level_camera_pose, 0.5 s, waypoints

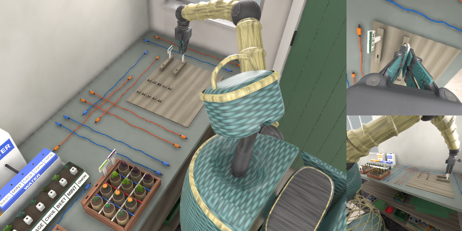R 61 1126 1508, 1 100 0, 87 -1 -49, 3. Base. Camera 2060, 0 75 67, 100 -1 0
R515781627501600500587499451003 B500500500

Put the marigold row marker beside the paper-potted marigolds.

R514760625500600499587499451000
